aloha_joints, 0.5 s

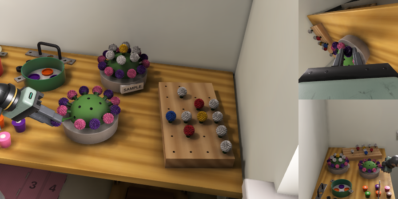R joints -92 81 -87 132 55 42 157, 429 25 105, 29 -67 -68, 15 74 -66, 23. Torso joints 536. Camera -218 -307 736, 78 9 -62, 14 -99 4
[-1.598, 1.406, -1.522, 2.310, 0.966, 0.728, 2.744, 0.21, 0.536]

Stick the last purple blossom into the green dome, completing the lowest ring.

[-1.602, 1.416, -1.510, 2.310, 0.976, 0.723, 2.756, 0.18, 0.536]
